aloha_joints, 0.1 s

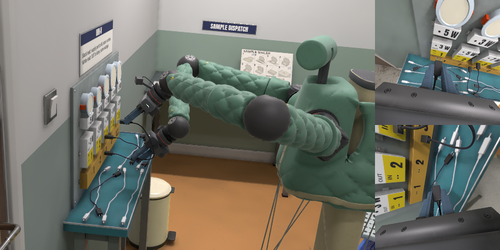R joints 100 18 -107 113 44 -79 -11, 757 124 872, 73 6 -68, -59 -44 -68, 17. L joints 127 55 -116 122 68 -66 -107, 777 253 1075, 70 0 -71, 0 -100 0, 17. Torso joints 523. Base. Camera 524 1734 1591, 3 -94 -33, -100 -6 8
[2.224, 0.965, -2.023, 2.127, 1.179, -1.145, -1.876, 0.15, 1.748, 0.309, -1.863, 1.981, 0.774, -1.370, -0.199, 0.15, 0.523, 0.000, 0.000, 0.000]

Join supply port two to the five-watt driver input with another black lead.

[2.191, 0.989, -2.049, 2.137, 1.122, -1.117, -1.864, 0.00, 1.820, 0.273, -1.958, 1.940, 0.806, -1.304, -0.506, 0.00, 0.523, 0.000, 0.000, 0.000]
